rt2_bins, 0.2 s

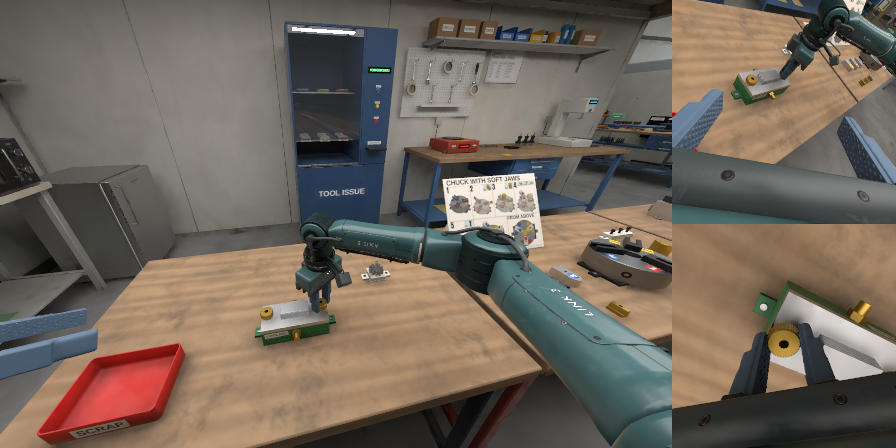R 523 -67 72, 0 1 -100, -64 77 0, 28. L 352 240 276, 54 -75 -39, -67 -66 34, 110. Base. Camera 118 -19 505, 87 -18 -46, -21 -98 0

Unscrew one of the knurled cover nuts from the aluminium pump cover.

0 128 128 128 128 128 138 255 128 128 128 128 128 128 0 128 128 128
